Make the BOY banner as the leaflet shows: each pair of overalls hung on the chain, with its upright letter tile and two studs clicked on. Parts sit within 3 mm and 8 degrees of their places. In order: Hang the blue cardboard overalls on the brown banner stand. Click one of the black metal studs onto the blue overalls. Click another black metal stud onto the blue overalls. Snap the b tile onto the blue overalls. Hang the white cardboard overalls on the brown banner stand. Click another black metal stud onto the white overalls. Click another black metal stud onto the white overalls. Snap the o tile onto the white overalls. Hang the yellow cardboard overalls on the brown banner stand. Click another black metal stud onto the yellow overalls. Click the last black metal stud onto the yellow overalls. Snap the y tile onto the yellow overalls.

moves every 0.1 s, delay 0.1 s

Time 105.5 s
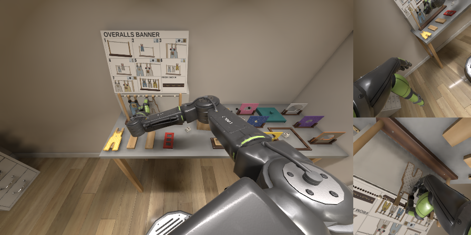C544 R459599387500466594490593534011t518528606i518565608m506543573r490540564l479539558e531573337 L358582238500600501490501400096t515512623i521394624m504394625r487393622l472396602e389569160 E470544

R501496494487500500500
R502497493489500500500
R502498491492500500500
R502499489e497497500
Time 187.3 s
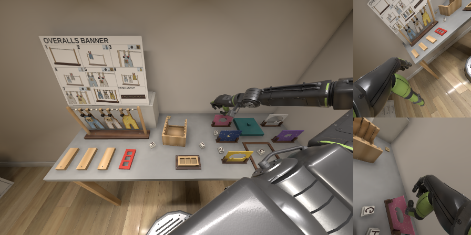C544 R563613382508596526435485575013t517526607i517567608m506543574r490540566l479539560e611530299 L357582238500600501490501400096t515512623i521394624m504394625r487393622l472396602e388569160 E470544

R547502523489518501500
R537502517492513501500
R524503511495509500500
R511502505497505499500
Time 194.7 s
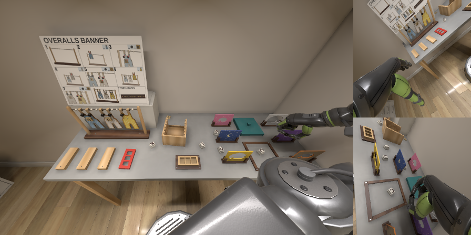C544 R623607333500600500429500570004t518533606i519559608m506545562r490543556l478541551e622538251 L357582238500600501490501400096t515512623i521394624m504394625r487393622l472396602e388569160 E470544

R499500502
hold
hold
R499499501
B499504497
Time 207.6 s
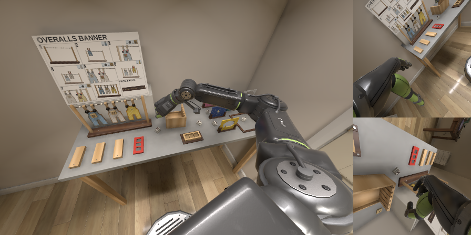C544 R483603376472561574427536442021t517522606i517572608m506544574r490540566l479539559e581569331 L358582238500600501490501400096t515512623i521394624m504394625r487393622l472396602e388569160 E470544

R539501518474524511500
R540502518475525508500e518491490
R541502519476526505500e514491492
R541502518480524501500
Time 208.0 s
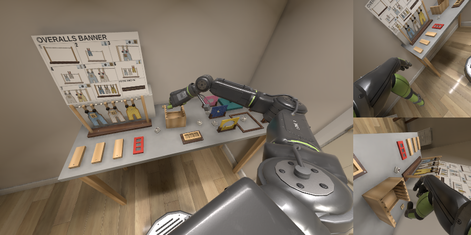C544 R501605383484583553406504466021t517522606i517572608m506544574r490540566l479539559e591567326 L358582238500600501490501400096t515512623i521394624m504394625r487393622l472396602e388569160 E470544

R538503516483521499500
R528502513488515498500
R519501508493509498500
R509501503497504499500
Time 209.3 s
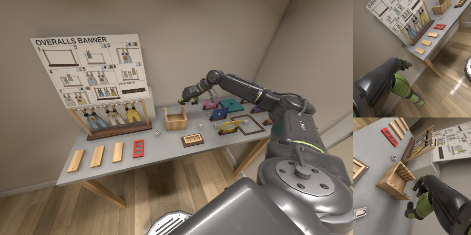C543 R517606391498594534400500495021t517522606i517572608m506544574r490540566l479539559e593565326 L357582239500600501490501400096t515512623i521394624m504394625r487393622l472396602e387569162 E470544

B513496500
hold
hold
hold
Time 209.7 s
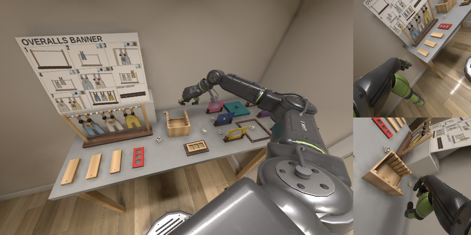C544 R518608388498594533400500494021t517522606i517572608m506544574r490540566l479539559e595564320 L358582237500600500490500400096t515512623i521394624m504394625r487393622l472396602e389569157 E470544

hold
hold
hold
hold
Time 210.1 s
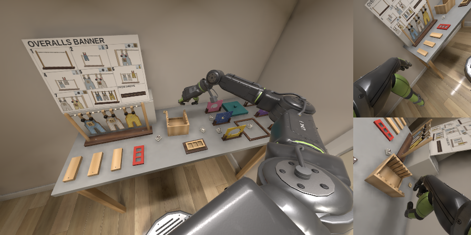C544 R517607390498594534400500494021t517522606i517572608m506544574r490540566l479539559e594565324 L357582238500600501490501400096t515512623i521394624m504394625r487393622l472396602e388569160 E470544

hold
hold
R495499502
R486501508
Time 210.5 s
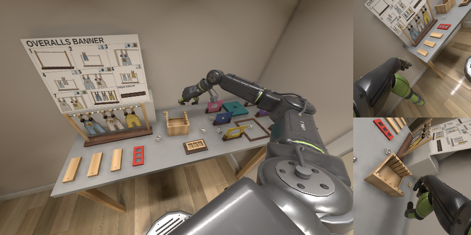C544 R517607390498594534400500494021t517522606i517572608m506544574r490540566l479539559e594565324 L358582238500600501490501400096t515512623i521394624m504394625r487393622l472396602e388569160 E470544

R475503514
R465505519
R456507524501500500500
R452508526
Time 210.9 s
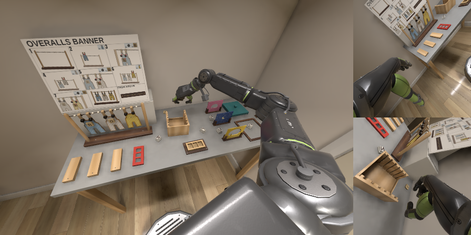C544 R507609395498594533400500494021t517522606i517572608m506544574r490540566l479539559e583568330 L357582238500600501490501400096t515512623i521394624m504394625r487393622l472396602e388569160 E470544

R454507525
R462506521
R473505514
R485503509
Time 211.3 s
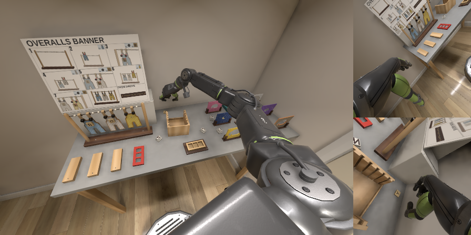C544 R487613406498594533400500494021t517522606i517572608m506544574r490540566l479539559e561570338 L358582238500600501490501400096t515512623i521394624m504394625r487393622l472396602e389569160 E470544

R494500504
hold
R502500500501500500500
R502500500
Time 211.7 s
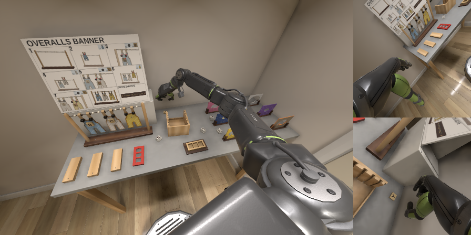C544 R482614408498594534400500494021t517522606i517572608m506544574r490540566l479539559e555571339 L358582238500600501490501400096t515512623i521394624m504394625r487393622l472396602e389569160 E470544

R501501500 L501499500
R500507500e499499500
R499515501
R498527502
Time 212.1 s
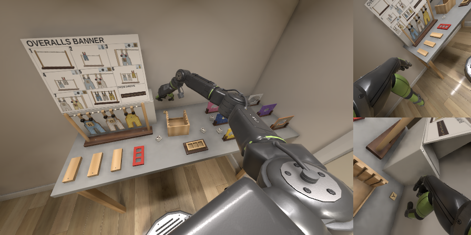C544 R482616409498594534400500494021t517522606i517572608m506544574r490540566l479539559e555571339 L358582238500600501490501400096t515512623i521394624m504394625r487393622l472396602e388569160 E470544

R496537502500501500500
R496531502
R498520502
R500509500
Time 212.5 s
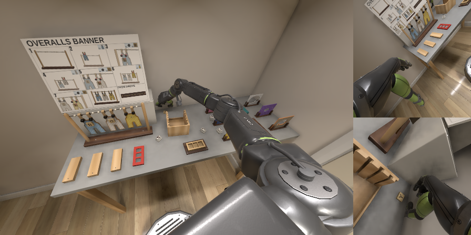C544 R480629410499594534400500495021t517522606i517572608m506544574r490540566l479539559e550576338 L358582238500600501490501400096t515512623i521394624m504394625r487393622l472396602e388569160 E470544

R501501499
hold
hold
hold
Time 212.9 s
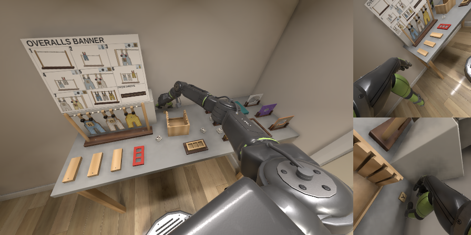C544 R480632410499594534400500495021t517522606i517572608m506544574r490540566l479539559e549577337 L358582238500600501490501400096t515512623i521394624m504394625r487393622l472396602e388569160 E470544

hold
R500499499
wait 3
R501503500
R502509499501500501500
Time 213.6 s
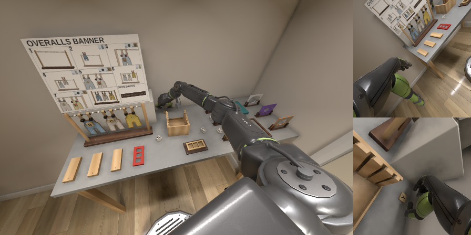C544 R480632410499594534400500495021t517522606i517572608m506544574r490540566l479539559e548577337 L358582238500600501490501400096t515512623i521394624m504394625r487393622l472396602e389569160 E470544

R502513499
R502515500
R501515499
R501513499
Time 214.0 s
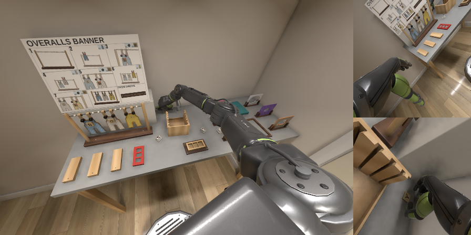C544 R480638410498594535400500495021t517522606i517572608m506544574r490540566l479539559e547581336 L358582238500600501490501400096t515512623i521394624m504394625r487393622l472396602e388569160 E470544

R502508500500500500500
R502505499
R501502499
hold
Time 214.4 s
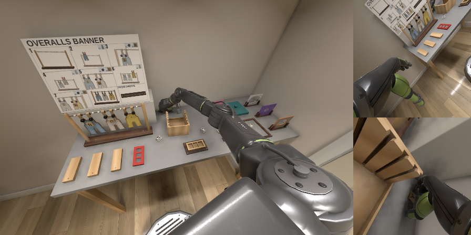C544 R480642410498594535400500495021t517522606i517572608m506544574r490540566l479539559e546582336 L358582238500600501490501400096t515512623i521394624m504394625r487393622l472396602e389569160 E470544

R501500499
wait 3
R501498498
R501497497t501506500i501494500
Ri500498500
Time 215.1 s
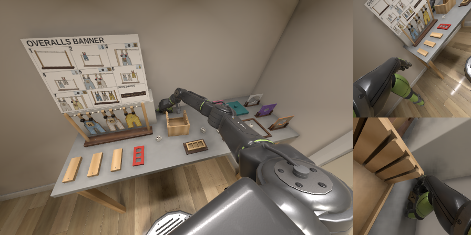C544 R480642409498594535400500495021t517522606i517572608m506544574r490540566l479539559e546582336 L358582238500600501490501400096t515512623i521394624m504394625r487393622l472396602e389569160 E470544

Rt500504499i500496499m500500499r500500499
Rt500501500i501495500m500500501r500501500
Rt500506500
Rt500502500i500495500m500500501
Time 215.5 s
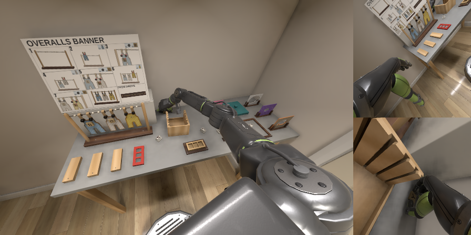C544 R480642409498594535400500495013t517527606i517567607m506544574r490540566l479539559e547582336 L358582238500600501490501400096t515512623i521394624m504394625r487393622l472396602e388569160 E470544

Rt500500499i500498499m500500499
Rt500503497i501494497m500500497r500500497l500500498
Rt501508496i502491495m500500497
Rt501509497m500500497r500500497l500500497
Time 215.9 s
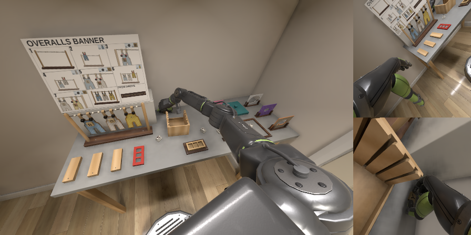C544 R480641409498594535400500495012t517527606i518564608m506544573r490541565l479540559e547582336 L358582238500600501490501400096t515512623i521394624m504394625r487393622l472396602e389569160 E470544

R502498499t501510496i502489495m500500497r500500497
R502490499m500500497l501501498
R502479499m500500497r500500497l501501498
R503464494500498500500m500500497l500501498
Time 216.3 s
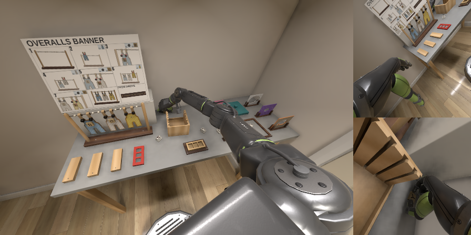C544 R480640409498594535400500495011t518528607i518564608m506544569r491541561l479540556e548582336 L358582238500600501490501400096t515512623i521394624m504394625r487393622l472396602e389569160 E470544

R505455485500496500500m500500497r499500497l500500498e526480504
R510457470500495500500e540481500
R514465456499495500500m500500497r500501498l500500498e546486495
R517475445499493500500
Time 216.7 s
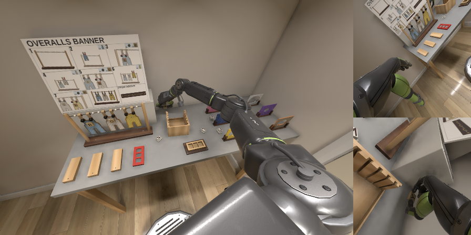C544 R482623402497593535400500490011t518528607i518564608m506544566r490541558l479540553e560574337 L358582238500600501490501400096t515512623i521394624m504394625r487393622l472396602e389569159 E470544

R518481439499492500500
R511486435498491500500i501490496m500501499r499501499l500501499
R500486434498491500500
R484487439498491500500
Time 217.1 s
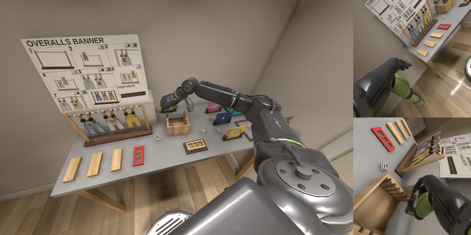C544 R488613377493593535402501479011t518528607i518564608m506544563r490542557l478541551e580571331 L358582238500600501490501400096t515512623i521394624m504394625r487393622l472396602e388569160 E470544

R471488443499490500500e489497506
R459488448499490500500e475500512
R452488456499490500500e460502516
R447489461499490500500e450503516
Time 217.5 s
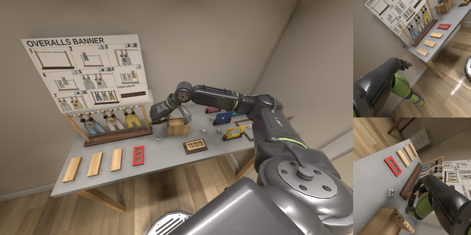C544 R473607349488594532407501464011t518528607i517565608m506545563r490542556l478542551e571570335 L357582238500600501490501400096t515512623i521394624m504394625r487393622l472396602e388569160 E470544

R445490465499491500500e445503513
R443491467499492501500e440501509
R444491469500492501500e440498505
R444495468500493501500e440498500
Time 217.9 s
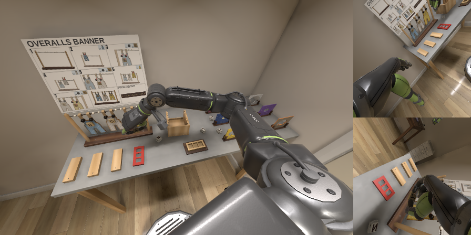C544 R451604336484594530412500453011t518528607i517565608m506545563r490542556l478542551e553571339 L358583238500600501490501400096t515512623i521394624m504394625r487393622l472396602e389569160 E470544

R445502469500494501500
R460522477500496501500
R479546487500497501500
R494556496
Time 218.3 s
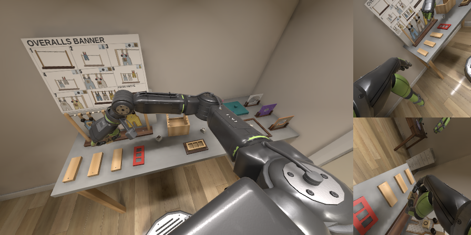C544 R428607323482594528417501445012t518528607i517565608m506545563r490542556l478542551e529572337 L358582238500600501490501400096t515512623i521394624m504394625r487393622l472396602e389569160 E470544

R501555500
R503543500
R502528499
R501517499
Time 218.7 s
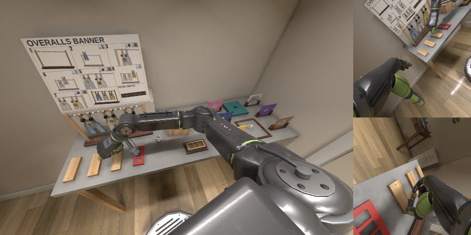C544 R425631322481594528417500444011t518528607i517565608m506545563r490542556l478542551e528586332 L358582238500600501490501400096t515512623i521394624m504394625r487393622l472396602e389569160 E470544

R501511499
R502507500
R502504500
R501502500
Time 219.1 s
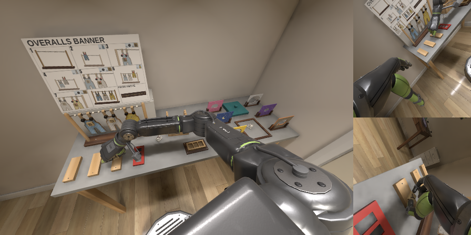C544 R426636322481594528417500444011t518528607i517565608m506545563r490542556l478542551e529587332 L358582238500600501490501400096t515512623i521394624m504394625r487393622l472396602e389569160 E470544

R501500500
hold
hold
Rt499506497i501493497
Rt500501500i500499500
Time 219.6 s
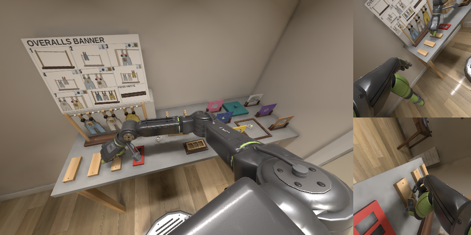C544 R425637322481594528417500444011t518528607i517565608m506545563r490542556l478542551e529588332 L358582239500600501490501400096t515512623i521394624m504394625r487393622l472396602e389569160 E470544

Rt500498500i500502500
Rt500496500i500504500
Rt499493501i499507500m500500502r500499501l500499501
Rt499495500m500499506r500499504
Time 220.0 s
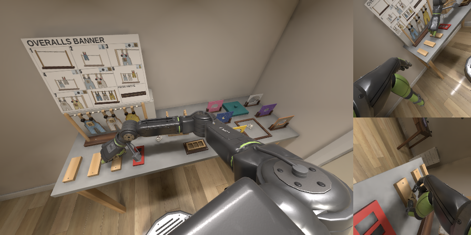C544 R425637322481594528417500444016t518525607i517568608m506545563r490542556l478542551e529588332 L358582239500600501490501400096t515512623i521394624m504394625r487393622l472396602e389569160 E470544

Ri499503499l501498505
Rt500500499m500500506r500499507l501499504
R501497500m500500506
R501492500r500500504l500500502e499493503
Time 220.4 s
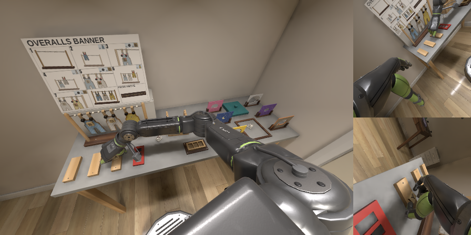C544 R425637322481594528417500444021t517522606i517572608m506544571r490540564l478540556e529588332 L358582238500600501490501400096t515512623i521394624m504394625r487393622l472396602e389569160 E470544

R501489499
R502493499501500500500l500500502
Rr500500501
Rl501500502
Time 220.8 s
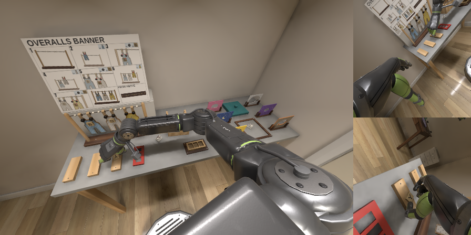C544 R426634322481594529417500444021t517522606i517572607m506544574r490540566l478540558e529585333 L358582238500600501490501400096t515512623i521394624m504394625r487393622l472396602e389569160 E470544

hold
R501499500499502500500
R500499500498506500500
R500499499498513499500
R501498499496522498500
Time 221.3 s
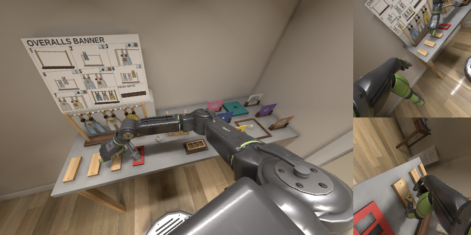C544 R425634322482594528415500448021t517522606i517572607m506544574r490540566l479539559e529586333 L358582238500600501490501400096t515512623i521394624m504394625r487393622l472396602e389569160 E470544

R502498499494529498500
R501499500492535498500
R501499500491539499500
R501499499491540501500
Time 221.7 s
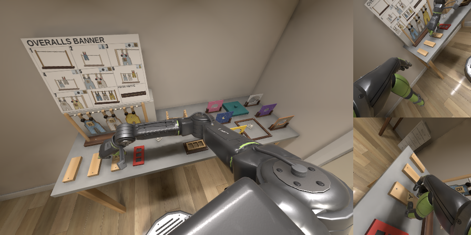C544 R426634322497597523401500488021t517522606i517572607m506544574r490540566l479539559e526590330 L358582238500600501490501400096t515512623i521394624m504394625r487393622l472396602e389569160 E470544

R501498499492541502500
R502498500492541503500
R502499500493540504500e484511485
R502499499494535504500
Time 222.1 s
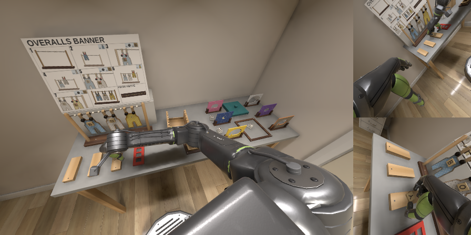C544 R427634321504600509412500548021t517522606i517572607m506544574r490540566l479539559e521597324 L358582239500600501490501400096t515512623i521394624m504394625r487393622l472396602e389569160 E470544

R501499499495528504500
R501500499497520503500
R502499499499512502500
hold
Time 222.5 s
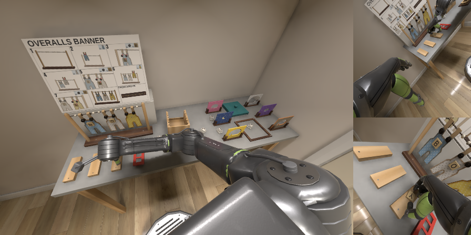C544 R427635321500600500442500582021t517522606i517572607m506544574r490540566l479539559e516601318 L358582239500600501490501400096t515512623i521394624m504394625r487393622l472396602e389569160 E470544

hold
R500502501500501500500
R500505503500502500500
R500508504500502499500
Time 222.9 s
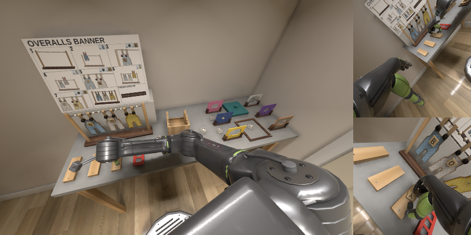C544 R427635321500600500445500583021t517522606i517572607m506544574r490540566l479539559e515602318 L358582239500600501490501400096t515512623i521394624m504394625r487393622l472396602e389569160 E470544

R500508503
R500505501
R501503500
hold
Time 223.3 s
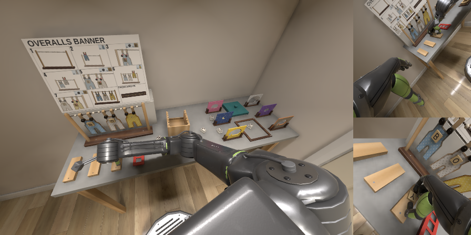C544 R426639322501600500446501584021t517522606i517572607m506544574r490540566l479539559e515603317 L358582239500600501490501400096t515512623i521394624m504394625r487393622l472396602e389569160 E470544

hold
R502499500501501500500i500500501
R502498500t500506500i500495501
R501498500i500498500
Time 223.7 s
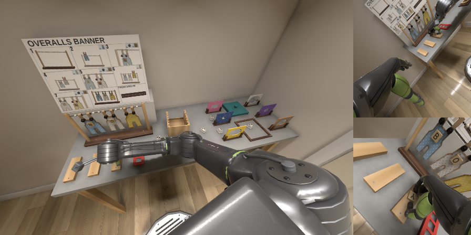C544 R426639323501600501447500585021t517522606i517572607m506544574r490540566l479539559e515603317 L358582239500600501490501400096t515512623i521394624m504394625r487393622l472396602e389569160 E470544

R501498500t500504499i500497499m500500499r500500499l500500499
Rt500506498i501494497m500500497r500500497l500500497
R501498500500500501500t501508497i502491496
Rt500496501i500501501m500500502r500500501l500499502
